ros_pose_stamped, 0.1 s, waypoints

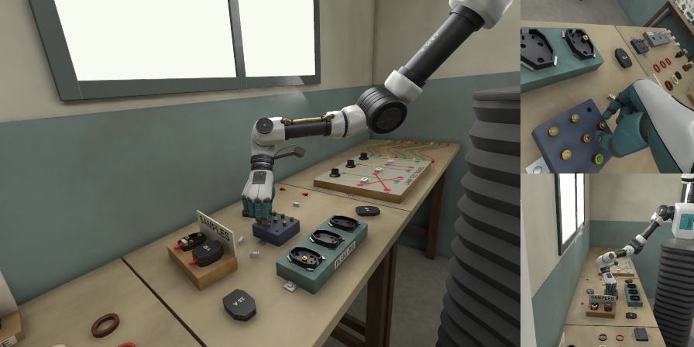R 480 -361 51, 0 0 -100, 50 87 0, 10, tips 15 29 124, 15 64 125, 6 43 74, -10 40 66, -22 39 60. Base. Camera 639 215 375, -25 -92 -30, -95 28 -9
pose: {position: {x: 0.4803, y: -0.3613, z: 0.0509}, orientation: {x: -0.257, y: -0.966, z: 0.001, w: 0.000}}
gripper: {position: 0.0095}
thumb: {thumb_x: 0.0152, thumb_y: 0.0291, thumb_z: 0.1241}
index: {index_x: 0.0153, index_y: 0.0643, index_z: 0.1251}
middle: {middle_x: 0.0059, middle_y: 0.0429, middle_z: 0.0739}
ring: {ring_x: -0.0099, ring_y: 0.0399, ring_z: 0.0658}
little: {little_x: -0.0215, little_y: 0.0387, little_z: 0.0595}
base: {forward: 0.0000, left: 0.0000, turn_left: 0.000}

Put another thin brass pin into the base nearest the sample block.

pose: {position: {x: 0.4805, y: -0.3610, z: 0.0507}, orientation: {x: -0.263, y: -0.965, z: 0.001, w: 0.002}}
gripper: {position: 0.0027}
thumb: {thumb_x: 0.0153, thumb_y: 0.0340, thumb_z: 0.1241}
index: {index_x: 0.0163, index_y: 0.0596, index_z: 0.1252}
middle: {middle_x: 0.0057, middle_y: 0.0430, middle_z: 0.0742}
ring: {ring_x: -0.0100, ring_y: 0.0400, ring_z: 0.0655}
little: {little_x: -0.0213, little_y: 0.0387, little_z: 0.0595}
base: {forward: 0.0002, left: -0.0004, turn_left: 0.001}
